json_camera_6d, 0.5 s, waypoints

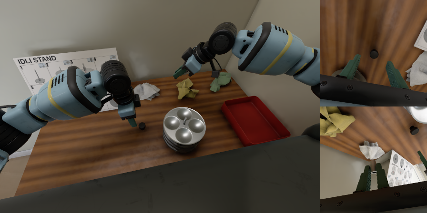R 73 -140 534, -54 29 79, -39 74 -54, 14. L -110 42 510, 5 58 81, -19 -79 58, 61. Base. Camera 565, 0 -60 -80
{"right": {"position": [0.073, -0.140, 0.534], "rotation": [0.747, 0.600, 0.285, -0.393, 0.745, -0.540], "gripper": 0.014}, "left": {"position": [-0.110, 0.042, 0.510], "rotation": [-0.980, 0.188, -0.071, -0.194, -0.792, 0.579], "gripper": 0.061}, "base": [0.000, 0.000, 0.000]}

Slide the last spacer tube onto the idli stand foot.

{"right": {"position": [0.053, -0.091, 0.489], "rotation": [0.809, 0.384, 0.444, -0.057, 0.804, -0.592], "gripper": 0.000}, "left": {"position": [-0.101, 0.048, 0.525], "rotation": [-0.980, 0.178, -0.086, -0.194, -0.793, 0.577], "gripper": 0.061}, "base": [0.000, 0.000, 0.000]}
